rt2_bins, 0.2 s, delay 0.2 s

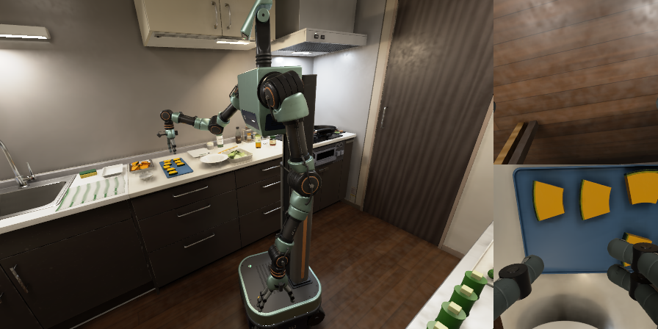R 526 -515 1000, 2 1 -100, 29 -96 -1, 51, tips 0 -35 146, 12 33 147, -12 33 147. L 140 316 504, 10 10 -99, -100 4 -9, 126, tips 0 75 145, 12 -74 147, -12 -74 147. Base. Camera 361 851 1359, -22 -91 -36, -96 26 -6

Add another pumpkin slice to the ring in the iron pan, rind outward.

0 131 137 108 128 130 125 151 128 128 128 128 128 128 128 128 128 128 128 128 128 128 128 0 128 128 128 128 128 128 128 128 128 128 128 128
